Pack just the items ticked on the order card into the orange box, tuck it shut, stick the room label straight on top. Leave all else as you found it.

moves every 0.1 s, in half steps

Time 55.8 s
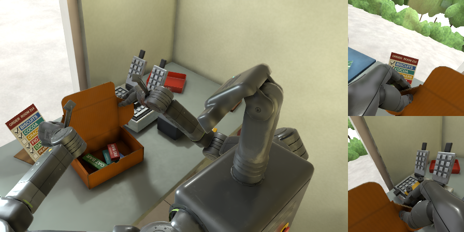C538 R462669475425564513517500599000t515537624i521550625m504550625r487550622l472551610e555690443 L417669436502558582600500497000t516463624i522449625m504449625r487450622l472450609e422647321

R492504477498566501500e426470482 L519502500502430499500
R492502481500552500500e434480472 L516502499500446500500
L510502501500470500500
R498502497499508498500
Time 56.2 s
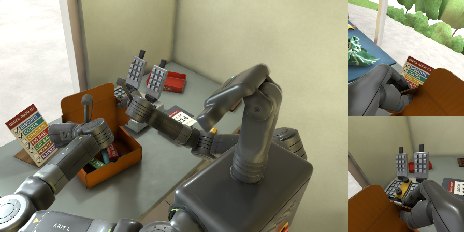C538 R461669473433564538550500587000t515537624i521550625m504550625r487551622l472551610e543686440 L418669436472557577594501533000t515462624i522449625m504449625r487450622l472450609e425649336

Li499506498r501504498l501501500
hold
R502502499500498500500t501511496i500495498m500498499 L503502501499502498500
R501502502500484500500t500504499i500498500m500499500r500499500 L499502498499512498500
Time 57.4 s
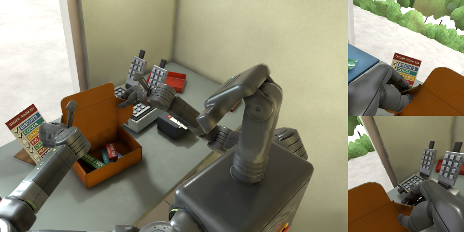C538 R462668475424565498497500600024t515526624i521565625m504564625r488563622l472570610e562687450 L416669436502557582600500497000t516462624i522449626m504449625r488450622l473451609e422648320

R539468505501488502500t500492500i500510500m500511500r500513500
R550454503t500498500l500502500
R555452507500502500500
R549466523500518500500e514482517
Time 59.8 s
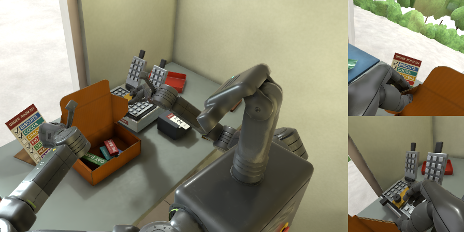C538 R469674488425564514518500598040t514520624i521575625m504575625r488575622l473578609e566688450 L416669436502557582600500498000t516462624i522448626m504449625r488451622l473451609e422648320

R482502454500474500500
R475504462497460499500t501498500
R468504473493446497500
R465506483489438495500t501497501
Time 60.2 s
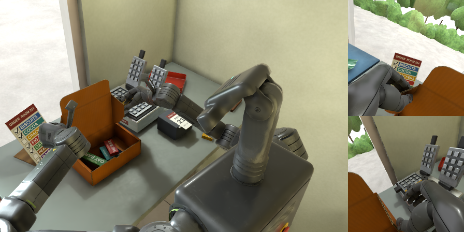C538 R463675480425565489488503599040t515520624i521575625m504575625r488575622l473578609e569687452 L416669436502557582600500498000t516462624i522448626m504449625r488451622l473451609e422648320

R463504491488434496500t501496501
R465504494485432495500
R465504494483432497500t501496500
R464504493483434497500
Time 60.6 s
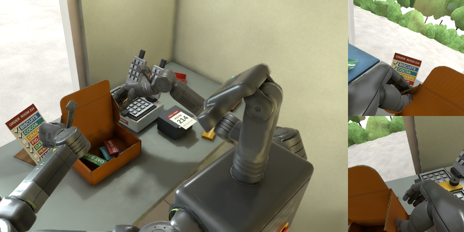C538 R457675478439565455450512585042t514518625i521575625m504575625r488575622l473578609e566679457 L416669436502557582600500498000t516462624i522448626m504449625r488451622l473451609e422648320

R462502489486442497500
R466500489492454498500t502499500
R479502490496472501500t503500500
R492502496t504501500
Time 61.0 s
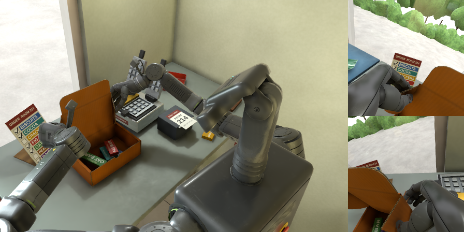C538 R451675476459561432424519562044t514516624i521575625m504575625r488575622l473578609e555670458 L416669436502557582600500498000t516462624i522448626m504449625r488451622l473451609e422648320

hold
Rt504502501
hold
R501502497t502500500i500496500m500495500r500495500l500495500
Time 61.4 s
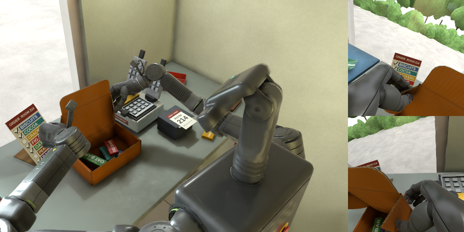C538 R451675476459561432424518563043t515517625i521575625m504575625r488575622l473578609e554670458 L416669436502557582600500498000t516462624i522448626m504449625r488451622l473451609e422648320

R497502495t501499500
Ri500496500m500495500r500495500
R494500494t501500500i500496500m500495500r500495500l500495500
R495502496i500496500m500495500r500495500l500495500
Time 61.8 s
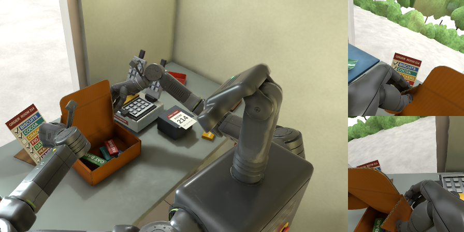C538 R451675475459561433424518563038t513516624i521570625m504569625r488569622l473572609e554670458 L416669436502557582600500498000t516462624i522448626m504449625r488451622l473451609e422648320

R494502494i500496500m500495500r500495500l500495500
R494502494i500496500m500495500r500495500l500495500
R494502494i500496500m500495500r500495500l500495500
R494502494500498500500i500496500m500495500r500495500l500495500
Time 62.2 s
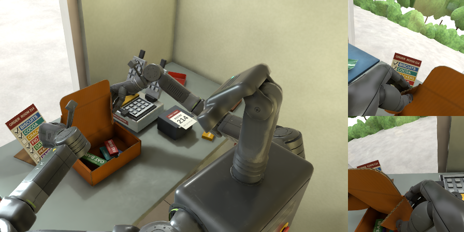C538 R449676475459561432424519563032t514517624i521565625m504562625r488562622l473565609e553670457 L416669436502557582600500498000t516462624i522448626m504449625r488451622l473451609e422648320

R494502494i500496500m500495500r500495500l500495500
Ri500496500m500495500r500495500l500495500 Lt500486495m500505498r501504498
Ri500496500m500495500r500495500l500495500
Ri500496500m500495500r500497500l500495500
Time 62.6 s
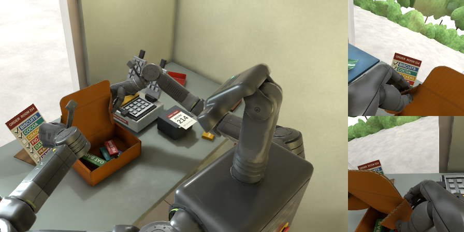C538 R449676475460561432424519562028t514515624i521560625m504557626r487557622l473559609e552670457 L416669436502557582600500498000t516462624i522448626m504449625r488451622l473451609e422648320

Ri500496500m500494500r500501500l500495500
Ri500495500m501500499l500494500
R501502494500502500500i500495500 L500502500500502500500
R507502488502508499500i500495500 L497502499500508500500
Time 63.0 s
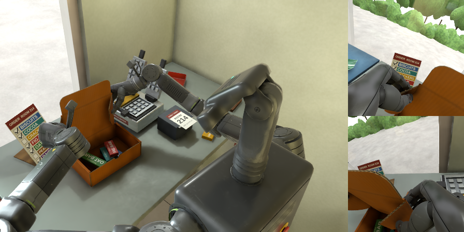C538 R449676474460561432424519562026t514515624i521555625m504556625r488558622l472554609e552670457 L416669436502557582600500497000t516462624i522448626m504449625r488451622l473451609e422648320

R511502481502514499500i500495500 L493502497500514500500
R514502474500518500500t502514499i500497499m500498500r500498499 L491502497500516500500
R514502474500516500500t503523496i499493496m500496498r500497499 L493502497500514500500
R510502482500510500500t503529493i499490494m500494497 L496502498500508500500
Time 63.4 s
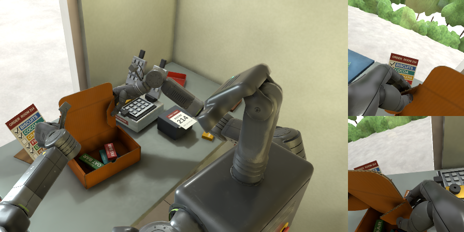C538 R451676470452562438432519571014t515525624i521553625m504555624r487557621l473553609e558675457 L415669435511557581599500486000t516462624i522448626m504450625r488451622l473451609e422647316

Rt501519495i499490495
Rt499510498i500491497m500494499l500497500
Rt498506499i500492498
R503500501t498508499i500491498m500495500l500497500
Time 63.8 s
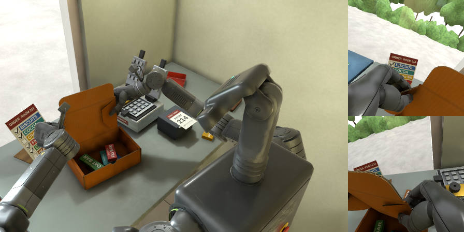C538 R451676470452562438432519571004t516530623i521548624m504550623r488556621l473550609e558675457 L415669435511557581599500486000t516462624i522449626m504450625r488451622l473451609e422647315

Rt498510497i499491497m500495499
Rt497512497i499491497m500494499 Lt500489496i499504498m500503498r500502499
Ri499491496 L499500498500504500500t500496499i500501500m500501500r500501500
Rt497513496 L499500498500506500500t500501500i500499500m500499500r500499500l500499500e498490494
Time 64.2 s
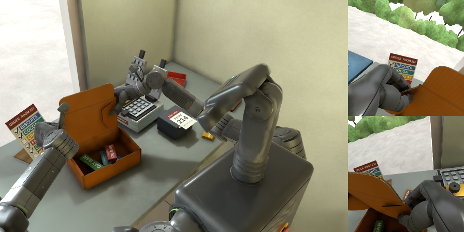C538 R451676470452562438432519571003t516529624i521546624m504548625r488556621l473549609e558675457 L415669435513557581599500484000t516463625i521448626m503449625r488450622l473451609e422647315

Rt497514496i499492497m501495498 L501500497500508500500t500501500i500499500m500498500r500499500l500498500
L501500497500508500500t500501500i500498500m500498500r500498500l500497500
L501500497500508500500t500502500i500497500m500497500r500497500l500497500
L501500497500508500500t500505500i500492500m500493500r500495500l499493500
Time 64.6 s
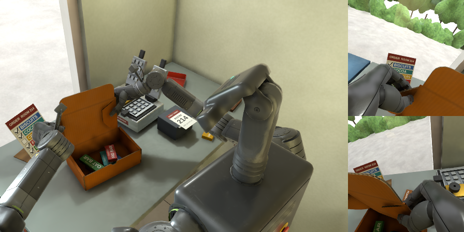C538 R451676470452562438432519571003t516529624i521546624m504548625r488556621l473549609e558675457 L414669435517558580598500479004t516466625i521446626m503447625r488448622l473448609e422646313

L501498497500508500500t500511499i500487500m500487500r501490499l499483500
L499496496500508500500t500514500i500483500m500487500r500485500l499480500
L497484481t500514500i500484500m500486500r500483500l500484500
L493472464t500508500m500488500l500489500
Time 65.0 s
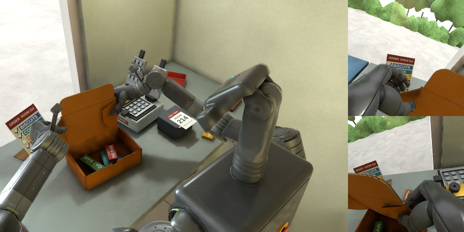C538 R451676470452562438432519571003t516529624i521546624m504548625r488556621l473549609e558675457 L414667433520558579597500475036t515480625i521428626m503431625r488431622l472428609e422644311

Rt496515495i499494497 L489460450500502500500r499491500l500493500
L482458447500500500500
L470468455502482499500
Ri499496498 L460488469503462501500e501496490
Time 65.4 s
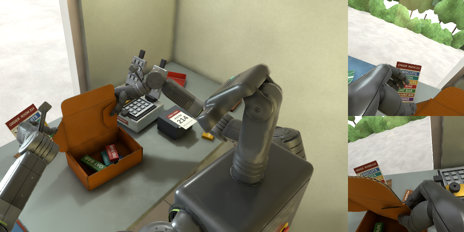C538 R451676469452562438432519571003t515528624i521544623m504547625r488556621l473549609e558675457 L409660423515557581598500482042t515482624i521425625m503424625r487425622l472422609e422641302

L451506484504448499500e498506525
L450516492506444501500e496514541
L463542498504454499500e497526540
L482564502503472501500e501532531
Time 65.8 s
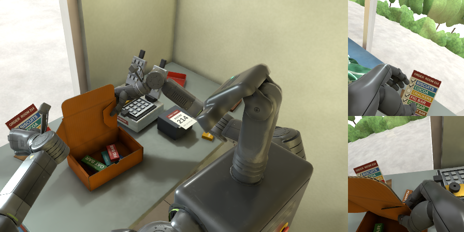C538 R451676470452562438432519571003t514528624i521544623m504547625r488556621l473549609e558676457 L399663422489555583599500513042t515482624i521425625m503424625r487424622l472422609e422643307

L498568504500488500500
L505556504500496500500
L504530502
hold
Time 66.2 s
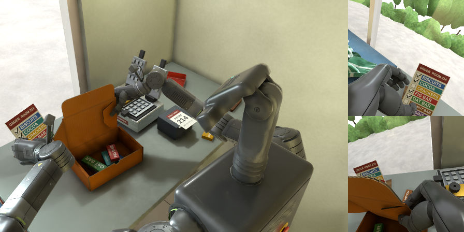C538 R451676470452562438432519571003t514528624i521544623m504547625r488556621l473549609e558675457 L399674423485554582598500518042t515482624i521425625m503424625r487424622l472422609e422649310

Ri499497499m500495497 L502502499
hold
hold
L516502485500494500500
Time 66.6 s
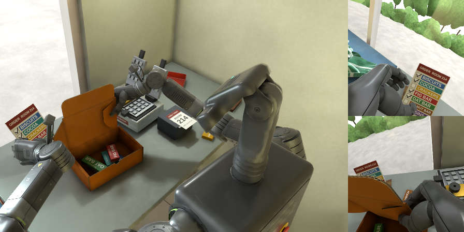C538 R451676470452562438432519571003t514529624i521546624m504548625r488556621l473549609e558675457 L399674422484555582598500519042t515482624i521425625m503424625r487424622l472422609e422649310

L530502473500488500500
L537502480500490500500
Rt496515496m501493496 L536502493
L540502503e499498513
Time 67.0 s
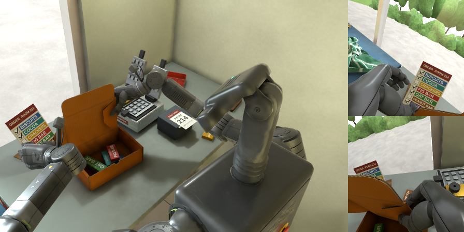C538 R451676470452562438432519571003t514529624i521546624m504548625r488556621l473549609e558675457 L405674419480555581597500524042t515482624i521425625m503424625r487424622l472422609e423650310

L545502504500502500500
L549500509500512500500t499500500
L544502516500524500500
L535502525500538500500
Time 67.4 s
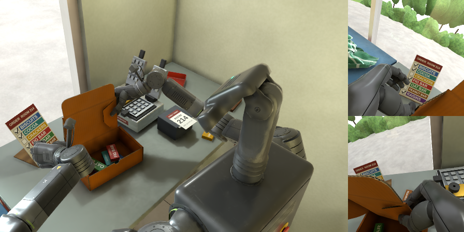C538 R451676470452562438432519571003t514529624i521546624m504548625r488556621l473549609e558675457 L414675422489555583599500513040t514480624i521425625m503424625r487424622l472422609e423650311

L530504531501550497500t500502500
Rt497517495i499494498r500499500 L519504533500560493500e500478467
Rt498519493i499493497m501492495 L509504532501564490500t501503501e498468475
Rt498521493i499492497m501491495 L504502528501558490500t502504501
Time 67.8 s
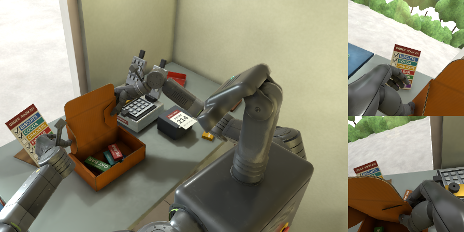C538 R451676470452562438432519571002t513530624i520546624m505549625r488555621l473549609e558675457 L419675428526554580596495473040t513480624i521425625m503424625r487424622l472422609e422646305

Rr500499500 L506502527501552490500t503505501e495458503
L506502524502546492500e495446518
Rr500499500 L505500518501534494500e495444522
L504498514501526497500t504502500e498458525
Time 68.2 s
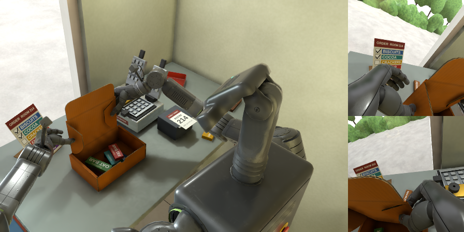C538 R451676470452562438432519571002t513530624i520545624m506549625r488554621l473549609e558675457 L420676432550552569584490447044t513484624i521425625m503424625r487424622l472422609e421637308

L505498511501520497500
L502498511501520497500
Rt500521493r500498499 L502502511499520496500t505499500
L503502512499522496500t505498501
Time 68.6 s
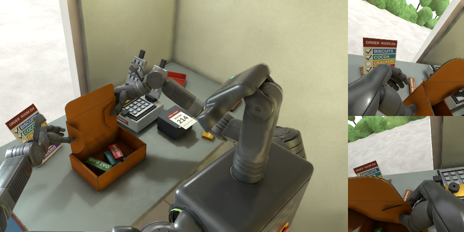C538 R451676470452562438432519571002t513530624i520545624m506548625r487554621l473549609e558675457 L420676434561551561575488435045t514485624i521425625m503424625r487424622l472422609e421636311

L507502522501528494500
L510502529501534494500t504497500
L510502522501526494500t504496500
Lt504496500
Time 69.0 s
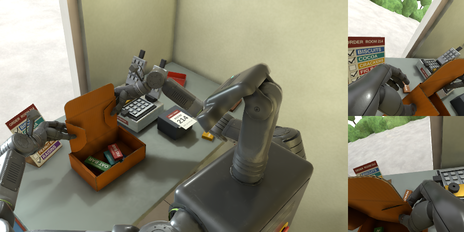C538 R451676470452562438432519571002t513530624i520545624m506548625r487553620l473549609e559675457 L422676437573548549561486422043t515483625i521425625m503424625r487424622l472422609e422647319

Rm499490494 Lt504497500
Lt504497500
L506502501
Lt501499500i500505500m501505500r500506500l500505500
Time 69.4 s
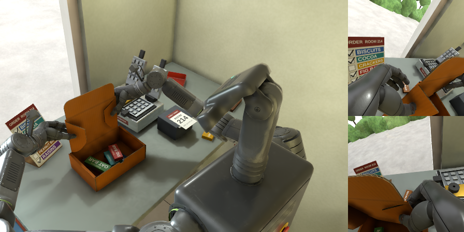C538 R451675470452562438432519571002t512530624i520545624m502548625r487552620l473549609e559675457 L422676437573548549561486422041t515481625i521425625m503424625r487424622l472422609e422647319

R503502493501498502500i500494497 L508502502501502502500
R504502492502494503500 L509502503502504503500t500500499i500505500m500505500r500506500
R504502492504494502500 L509502503502504503500t501500500i500505500m500505500r500506500l500505500
R504502492504494502500 L509502503502504503500i500505500m500505500r500506500l500505500
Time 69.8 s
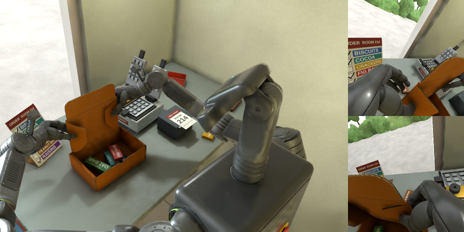C538 R452675469453562438430516569002t512530624i520545624m502548624r487552620l473549609e559676457 L423675438573548548560489420036t513482624i521432626m504431625r487433622l472429609e422648319

R504502492504494502500 L508502502502504503500t502500500i500505500m500505500r500506500l500505500
R506504491504494502500 L508504502502504503500i500505500m500505500r500506500l500506500
R506504491504494502500 L509504503501504504500i500505500m500505500r500506500l500506500
R505504489504494502500 L509504503501504504500i500506500m500505500r500506500l500506500
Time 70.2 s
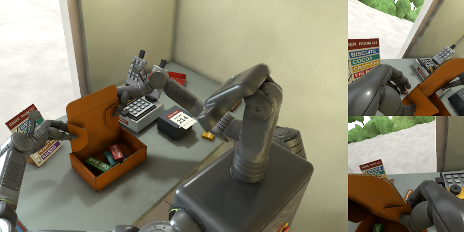C538 R453675469454563437427513567002t513530624i520545624m502548624r487552620l473549609e560676457 L423675438574549547557491419032t513484624i521437626m504437625r487439622l472435609e423649320

R503504491504494502500 L509504503502504503500i500506500m500505500r500506500l501506500
R503504491502494503500 L510504501502504503500i500506500m500505500r500506500l500506500
R503504491502494503500 L511504502502504503500i500506500m500505500r500506500l500506500
R505502489504494502500 L511504502502504503500i500506500m500505500l500506500
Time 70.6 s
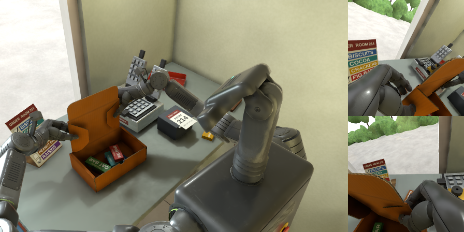C538 R454675468455564437424510564002t513529624i520545624m502547624r487552620l473549609e561677457 L424675438574550545555494417025t514484624i521444626m504443625r487446622l472442609e423649321

R505502489504494502500 L509504503502504503500i500506500m500505500l500505500
R507504488505494504500 L510504501504506507500m500505500
R507506486510494508500 L514506496508506512500t502491500i499503499m500500499r500503500l500504500
R511508481518494512500 L515510490514506517500t502483498i499506497m500501498
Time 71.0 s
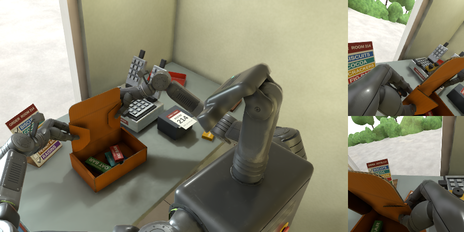C538 R455675466455565439421503562002t513529624i520545624m503547624r487552620l473549609e563678457 L425676438573552545552501414018t515482624i521451625m504448625r487450622l472448610e423651321

R515510476523496516500t498522492 L517512486519508521500t502476496i499509496m500502498
R517514472526496521500e544532490 L519514485523510523500t502477494i499508495m500504498
R517518472529494522500 L520516482526512526500t501480495i499511495m500506499r500502499l500502500
R519524471531494525500 L517520479528512527500t500485496i499513495m500506499
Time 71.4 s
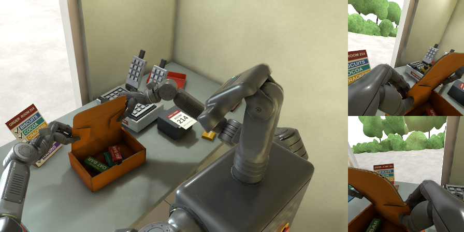C538 R458676462447568450421481558001t514529624i520545624m503546623r487552620l473549609e570683455 L428677435567556549544524413002t517469623i521452624m504452623r487452622l472450610e424657316

R519528471531496525500 L517524479530510528500i499514494
R519530471531500525500 L517526479530508528500t499483495i498516493m501506498
R517532472533502524500t497524492i501496499 L516530480529506526500i500514493e521554474
R515532476530502524500 L514530481528504525500t500481494i499513494e522552476
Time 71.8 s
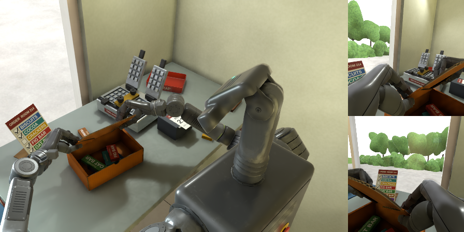C538 R462680458434567466427454551003t513528624i521545624m503547623r487552620l473549609e580692449 L430680431559556558533549419001t516471624i521455624m505454624r487453621l472451610e428668310

R513532480526500521500 L515528483527502523500
R511528483521500517500 L515526486522502519500t500480494i498511495
R508524487517500511500 L511522491514502515500r501503499
R504520492509500506500 L508518495508500509500
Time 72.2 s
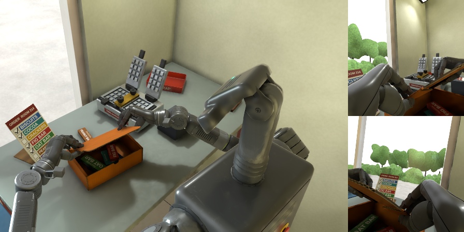C538 R463683455426563475434440544003t513528624i521545624m502548624r487552620l473549609e586697445 L432683429553554565526562426001t516471624i522456624m505454624r487453621l472451610e432677307

R502514496 L505514497503500505500
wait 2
Lt499483495i498508496
L502508499t500494499i499503499m500502500r500501500
L501508497t500501500i500499500m500499500r500499500
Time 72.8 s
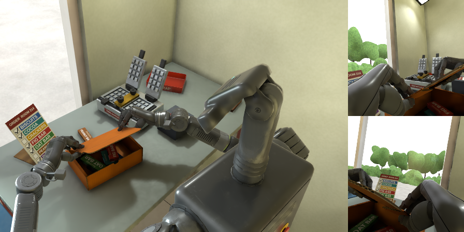C538 R464683455425562476435438543003t513528624i521545624m502548624r487552620l473549609e587698444 L432684429552554566525565428002t516472624i522455624m505454624r487453622l472451610e433678306

L499508496t500501500i500498501m500498500r500498500l500498500
L498508494t500501500i500499501m500498500r500498500l500497500
L493504490t500501499i500499500m500498499r500498500l500496500
L483500478t500502499i500496500m500494500r500495500l500495500
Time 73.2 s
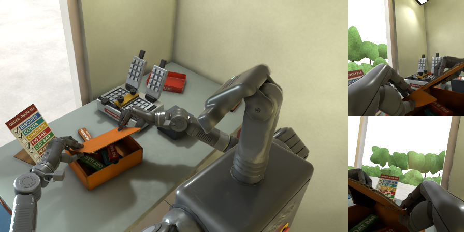C538 R463683455425561476435438543003t513529624i522546624m502548624r487552620l473549609e587698444 L431684428552554566525564428012t516478624i522451625m505450624r487450622l472448610e433678306

R499508503 L472494461498500501500t500506499i501483500m500479502r500480501l499483500
R499508503497498495500t497523492m503489494 L478480440491500504500t499510500i499473499m500484501r500481500l500481500
R499508503 L493460428482498509500t499507500i499476498m500485500r501487500l500487500
R499506503497500495500 L524438420468498516500t499501500i498488499r500493499l501491499
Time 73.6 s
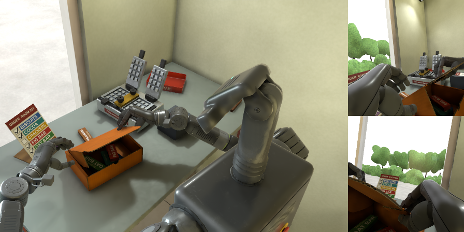C538 R463683455426562475434439543003t513529624i522546624m503548624r487552620l473549609e587697445 L428680417550559563524561424039t515485624i522429625m505433625r487432622l472431610e431671296

R499506503497500495500 L548422416459496522500t500496500i499499500
L563418421455494522500t500495500i500502501
L568424432455494522500t500495501i500502501r500499500
L585436461450494523500t500496501
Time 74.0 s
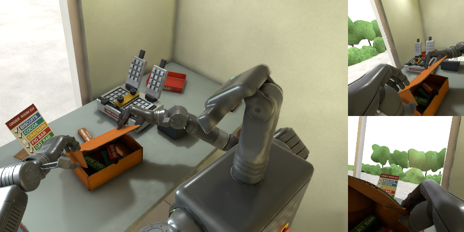C538 R463683455426562474434440544003t513529624i522546624m503548624r487552620l473549609e586697445 L440663399535584540519536409036t515480624i521428625m505429625r487428622l473426609e429645281

L603446497447492525500
L616456534447492525500m499500501e455452647
L618466556450492526500e461438693
L620474567452492525500e485424718
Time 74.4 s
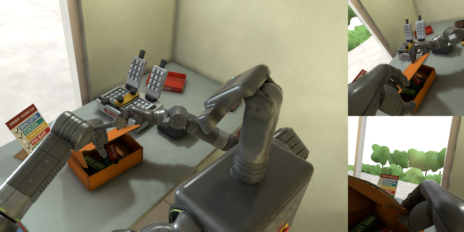C538 R463683455426562474433440544002t513529624i522546624m503548624r487552620l473549609e586697445 L462656405518598509520505402034t515478625i521429626m504429626r487428622l473426609e422635305

L619480568453492524500e518418720
L602484557461494521500e541420683
Ri498494497 L578490542472496516500
L549494523484498508500
